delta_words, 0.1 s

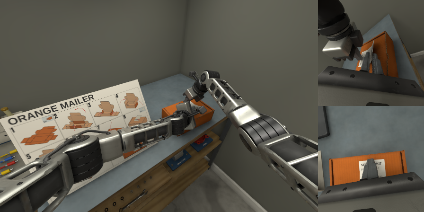R 149 418 582, -30 86 42, 81 0 59, 0. L 165 399 484, 52 33 79, 28 81 -52, 9. Base. Head -6 38. Camera 1369, 0 61 79, 100 0 0

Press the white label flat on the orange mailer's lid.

R down 3 tipaway 0 L left 8 up 5 near 11 open 4 B500500500
